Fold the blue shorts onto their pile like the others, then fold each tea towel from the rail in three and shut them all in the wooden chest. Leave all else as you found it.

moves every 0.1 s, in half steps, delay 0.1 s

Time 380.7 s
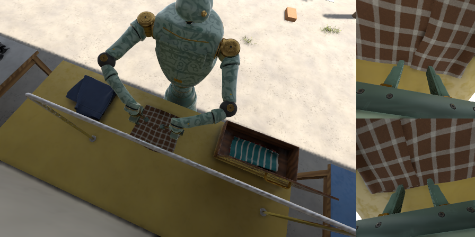C566 R451758357503600507464507407048e414679411 L514758333502600507536493593048e580689349

R476498447496500502500 L483498446496500502500
R476498441496500502497 L480498439496500502497
R475500443 L482498440496500500500
R478500451496500502500 L484498448496500500500
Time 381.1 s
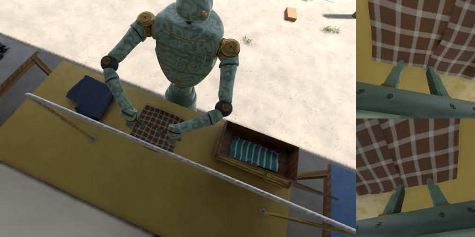C566 R446758347502600505464505407045e419680407 L510758322502600506536494593045e573688350

R483500462 L487498460
R489498474 L490498474
R494498487 L496500486498500501500
hold
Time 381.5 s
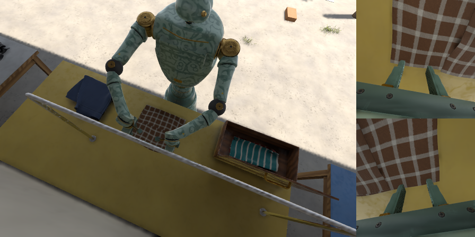C566 R442758338501600504464504407045e425681403 L507758313502600504536495593045e565688350

hold
hold
hold
hold
B503500500
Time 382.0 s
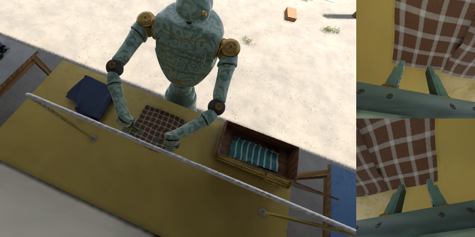C566 R442758338501600504464504407045e425681403 L507758313501600504536496593045e565688351

B508500500
R499500498 B513500500
B516500500
B518500500
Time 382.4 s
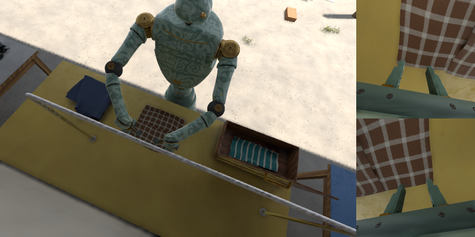C566 R440758334501600504464504407045e424681400 L506758309501600503536496593045e564688348

B518500500
B517500500
B513500500
B508500500
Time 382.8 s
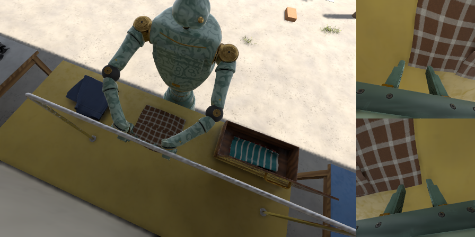C566 R438758327501600504464504407045e422681393 L503758302501600504536496593045e561688341

hold
hold
hold
hold
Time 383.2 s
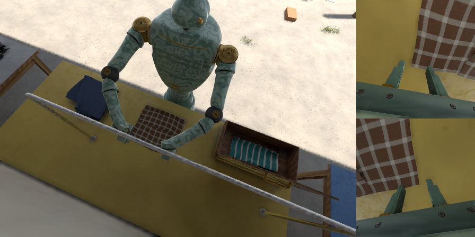C566 R437758326501600504464504407045e421681391 L503758301501600504536496593045e560688339

hold
R501504502 L500502500
R501508502 L501508502
R501516502 L499514503
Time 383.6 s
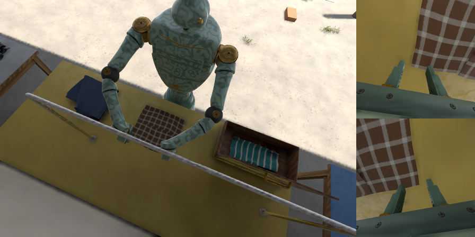C566 R438758326501600504464504407045e421681391 L503758301501600504536496593045e560688339

R500520500 L498518501
R501526502 L498524501
R501528502 L498526501
R501528502 L498524501
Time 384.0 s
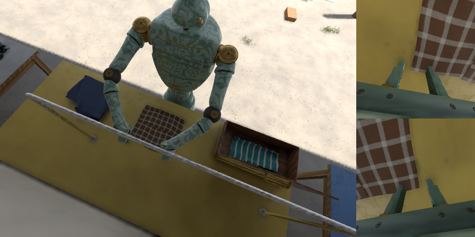C566 R437763327501600504464504407045e423684391 L502763301501600504536496593045e559690340

R498524501 L500520500
R499518503 L500516500
R501510502 L500510500
R500506500 L500504500
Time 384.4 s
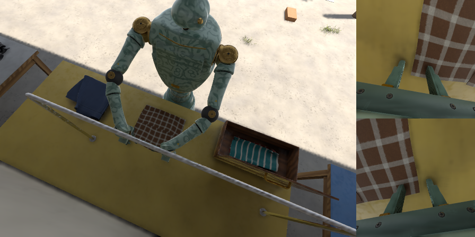C566 R437768327501600504464504407045e425687391 L502767301501600504536496593045e556692342

hold
hold
R501504502500500500496 L502504504500502500495
R502502505500500500491 L502504505500502500490
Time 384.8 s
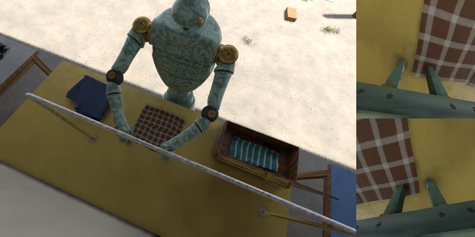C566 R437768327501600503464503407045e425687391 L502767301501600503536497593043e556692342

R503502507 L503504507
R503502507499500498495 L503504507502500499495
R503502507 L504504509
R502502505500500500494 L503504507500500500495
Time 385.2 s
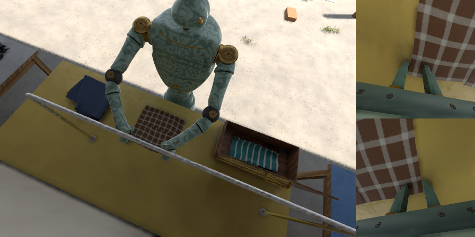C566 R438768328501600503464503407030e424687392 L502767302501600503536497593031e558692342

R502502505 L503504507
R502504505500500500495 L503504507500500500494
R501502508 L503504507
R501504508502500499495 L503504507502500499495
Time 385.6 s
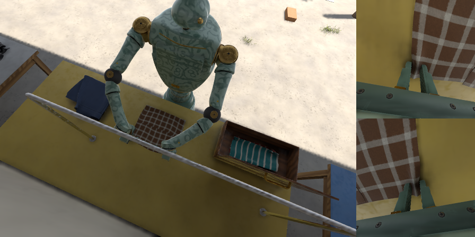C566 R438768329501600503464503407019e423687392 L503767303501600503536497593019e559692341

R501504508 L503504507
R501504508500502500496 L503504507500500500496
R501504508 L503504507
R501504506500500500497 L503504507500500500497
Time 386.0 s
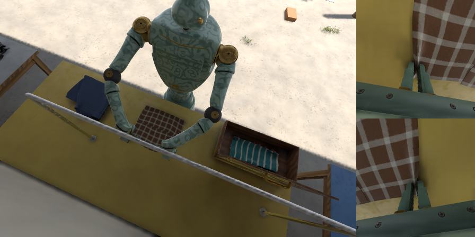C566 R439768330501600503464503407010e422687393 L503767304501600503536497593010e560692341

R503504507 L503504507
R503504507500500500495 L505504507500500500495
R501504508 L505504507
R501504506 L503504507
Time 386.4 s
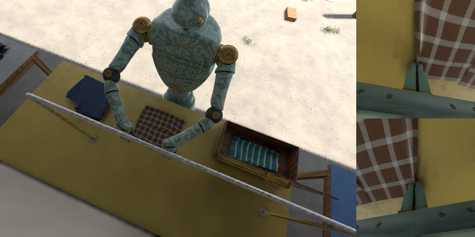C566 R439768331501600503464503407002e421687394 L504767305501600503536497593002e562693341

R501504506 L502504505
hold
hold
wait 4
R499496503 L502496504
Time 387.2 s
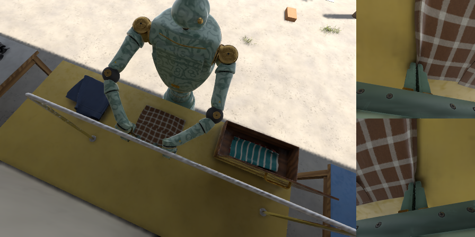C566 R439768331501600503464503407002e420686394 L504767306501600503536497593002e563693341

R499486503 L502488504
R502472504498500501500 L502474504498500501500
R504462505496500502500 L502462505
R504456509496500502500 L505456511496500502500
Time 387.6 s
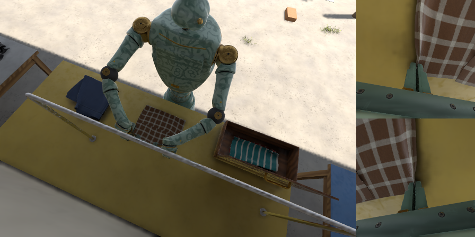C566 R439764332501600502464502407002e418685395 L504764306500600502536498593002e565692340

R503456512496500502500 L506456513496500502500
R505458517496500502500e474468511 L508460518496500502500
R510462522496500502500 L510462522
R511464530 L511464530496500502500
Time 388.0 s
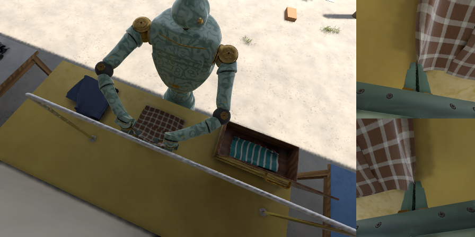C566 R440755334499600499464499407002e413679397 L505755309499600499536501593002e571688338

R514466536498500501500 L514466536
R516468541496500502500 L516468541496500502500
R518472545496500502500 L518470545
R517478549496500502500 L519476548496500500500
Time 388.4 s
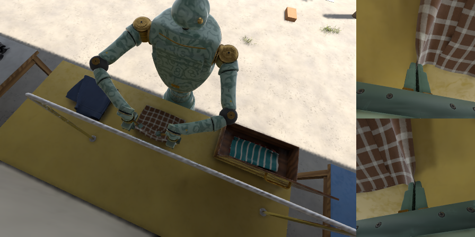C566 R443749342498600496464496407002e407674401 L508748317498600496536505593002e578685337

R517482549 L519482548
R518488547498500501500 L518490547496500502500
R520494546496500502500 L517496543
R518502545496500502500 L517502543496500502500
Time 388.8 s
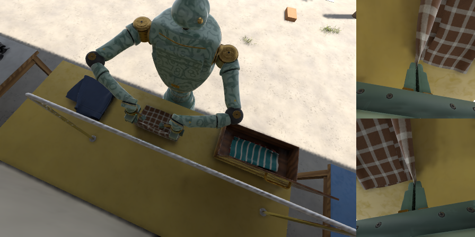C566 R447745352497600494464493407002e402671406 L512745327497600493536508593002e585683337

R518506547496500502500 L518506545496500502500
R518510547496500502500 L518510547496500502500
R518514547496500502500 L518514547496500502500
R518516545496500502500 L519516542496500502500
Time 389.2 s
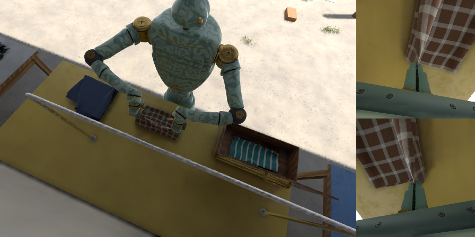C566 R451747361496599490464489407002e400672409 L516746336496599490536511593002e589684338

R518518545496500502500 L517518543496500502500
R517518543496500502500 L516518541496500500500
R515520539495500502500 L515520539494500501500
R514524537 L514524537
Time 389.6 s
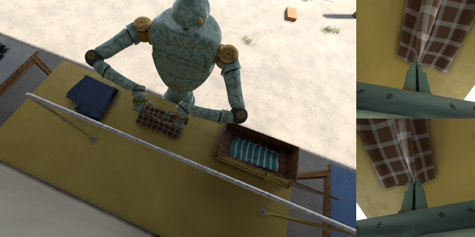C566 R455751370495599488464487408002e399675412 L519750344495599487536514592002e592686339

R514528536495500502500 L514528536496500502500
R513532534494500501500 L513530534495500502500
R512534532494500501500 L512534532495500502500
R511536530496500502500 L512534527495500502500
